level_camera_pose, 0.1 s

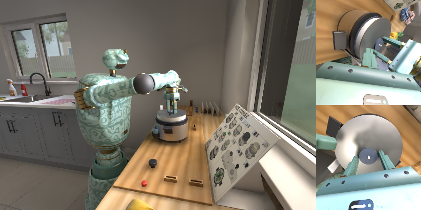R 81 258 883, 1 100 0, 52 0 -86, 60. L 101 238 971, -16 71 -69, -16 -71 -69, 0. Base. Camera 457, -1 24 97, 100 3 0
R520564471501600500552500414060 L525559493484571431484429431000 B500500500

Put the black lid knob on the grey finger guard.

R520561471
